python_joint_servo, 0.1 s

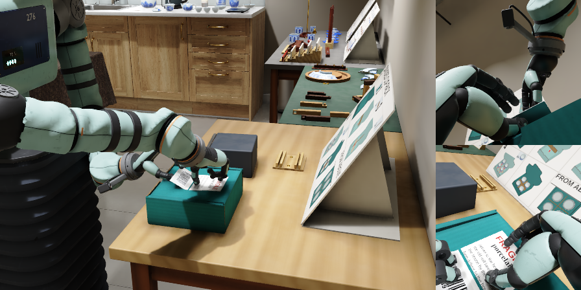R joints 66 43 -77 86 90 -34 40, 516 -25 77, -23 41 -88, 86 51 1, 25, tips 12 13 105, 13 65 105, 5 37 63. L joints 11 5 -52 87 -91 -63 139, 446 -22 89, 93 -22 -30, -33 -15 -93, 18, tips 13 -22 104, 18 -52 105, 3 -52 106. Torso joints 295. Base. Camera 781 -904 521, -25 89 -37, 96 26 -1
right.servo_j([1.160, 0.752, -1.339, 1.502, 1.575, -0.586, 0.698])
right.gripper.move(0.025)
right.move_thumb(0.012, 0.013, 0.105)
right.move_index(0.013, 0.065, 0.105)
right.move_middle(0.005, 0.037, 0.063)
left.servo_j([0.186, 0.095, -0.915, 1.525, -1.591, -1.101, 2.430])
left.gripper.move(0.018)
left.move_thumb(0.013, -0.022, 0.104)
left.move_index(0.018, -0.052, 0.105)
left.move_middle(0.003, -0.052, 0.106)
torso.move(0.295)
base.move(0.000, 0.000, 0.000)

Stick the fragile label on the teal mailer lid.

right.servo_j([1.160, 0.748, -1.343, 1.498, 1.579, -0.592, 0.699])
right.gripper.move(0.026)
right.move_index(0.012, 0.066, 0.105)
right.move_middle(0.005, 0.036, 0.062)
left.servo_j([0.136, 0.125, -0.934, 1.607, -1.586, -1.091, 2.391])
left.gripper.move(0.021)
left.move_thumb(0.014, -0.018, 0.105)
